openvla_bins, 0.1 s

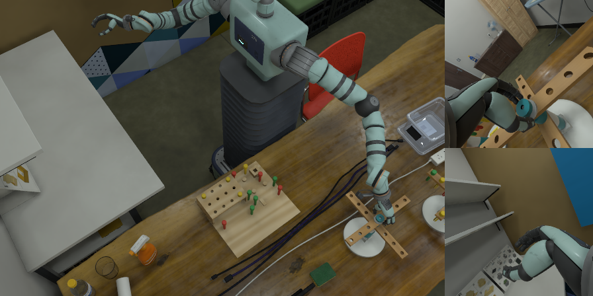R -515 -492 1718, -80 60 -6, -59 -76 28, 42, tips 13 12 104, 18 67 105, 3 67 105. L 616 271 1627, 2 50 87, -60 -69 41, 39, tips 13 -14 104, 18 -65 105, 3 -65 106. Base. Camera 1809, -3 -50 -87

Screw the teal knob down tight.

128 128 128 128 128 128 134 128 128 128 128 128 128 128 128 128 128 128 128 126 108 93 125 128 128 128 128 128 128 128 128 128 128 128 128
